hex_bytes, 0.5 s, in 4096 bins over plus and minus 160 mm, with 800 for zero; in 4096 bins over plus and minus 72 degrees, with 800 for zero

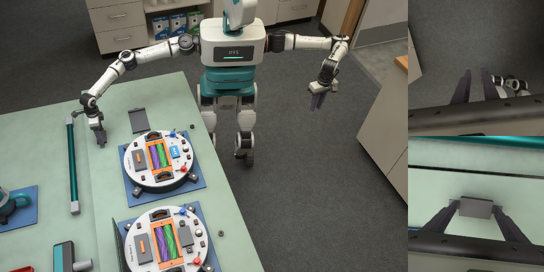R -568 1413 1192, 0 100 0, -22 0 97, 96. L 550 1232 1214, 0 100 0, -93 0 -36, 25. Base. Camera 1440, -1 77 64, 100 1 0

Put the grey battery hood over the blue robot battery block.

7FE7FA8708007FF7F190B800800800800800800CDA800800800
